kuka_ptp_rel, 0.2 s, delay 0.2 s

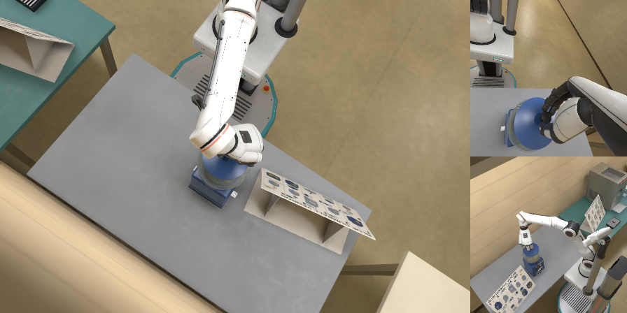R joints -21 25 76 -16 115 -161, 534 249 1165, 13 -11 -98, -78 60 -17, 26, tips 20 42 177, 34 89 178, 9 90 178, -14 57 93, -30 55 84. Torso joints 591. Base. Camera 898 313 2263, -31 -3 -95, -52 84 14

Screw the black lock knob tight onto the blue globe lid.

PTP_REL {A1 0.76, A2 -4.78, A3 6.42, A4 6.65, A5 -13.21, A6 21.48}
GRIP(6.4)
SET_thumb({thumb_x 0.3, thumb_y 4.5, thumb_z -2.5})
SET_index({index_x -0.3, index_y -3.3, index_z -1.4})
SET_middle({middle_x -0.2, middle_y -2.9, middle_z -1.1})
SET_ring({ring_x 0.1, ring_y 0.0, ring_z -2.7})
SET_little({little_x 0.1, little_y 0.9, little_z -2.3})
